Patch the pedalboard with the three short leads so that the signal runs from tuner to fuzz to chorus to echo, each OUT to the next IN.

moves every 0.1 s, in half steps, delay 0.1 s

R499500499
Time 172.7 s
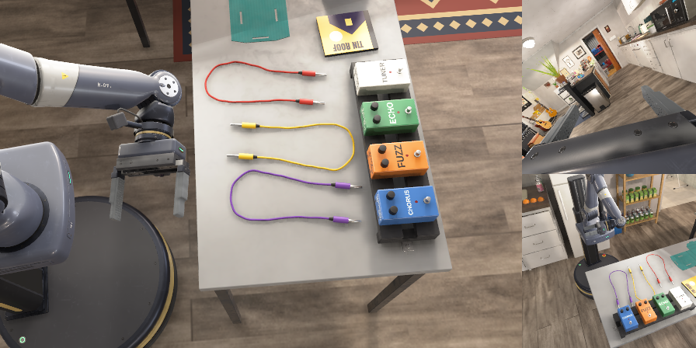C567 R447710321497507400404529505110e393647358

B503497500
B509488500
B517476500
B525465500
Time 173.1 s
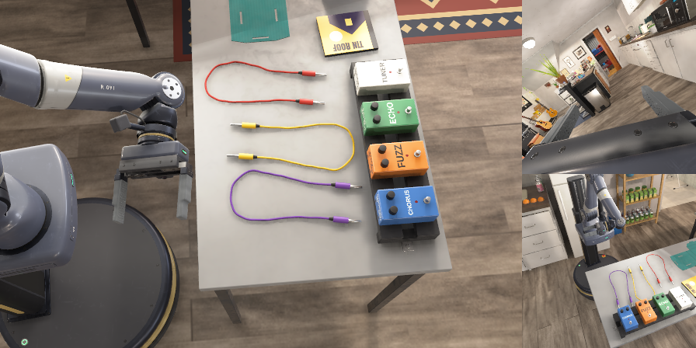C567 R450710319497507400404529504110e395647356

B531458500
B534453500
B534453500
B531457500
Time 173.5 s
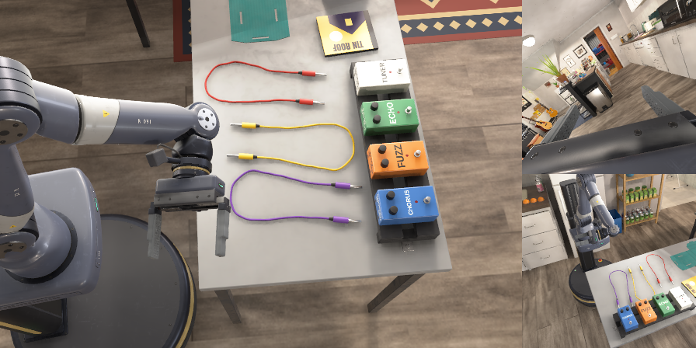C567 R467710302497507400404529505110e410647341

B526464500
B520472499
B512484499
hold
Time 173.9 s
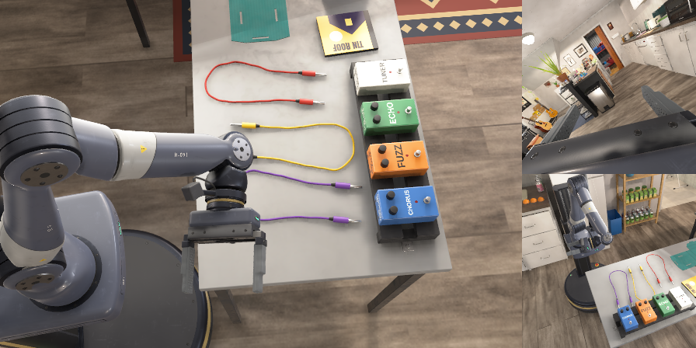C567 R480711289497507400404529505110e425647327

hold
hold
hold
hold
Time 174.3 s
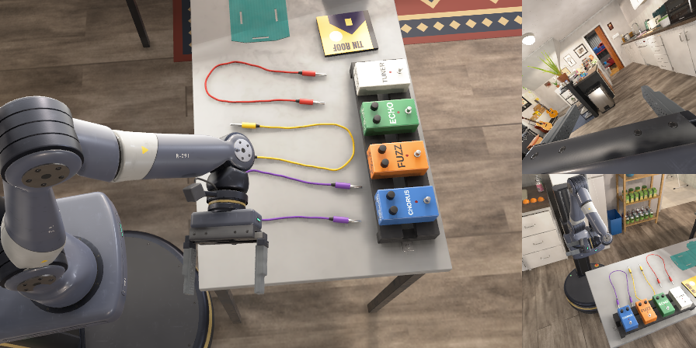C567 R480710289497507400404529505110e426647326

hold
R512506519501488501460
R529512544506472503460
R544522566508458509460
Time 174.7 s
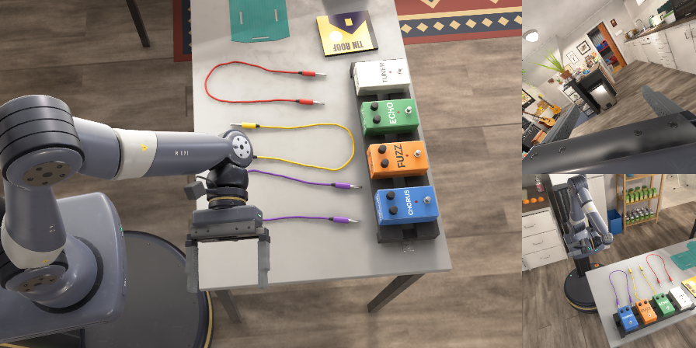C567 R482711292504508400404528499106e426647326

R555532580511446512460
R558538586511442514460
R556540588512442516467
R556548590512442519500
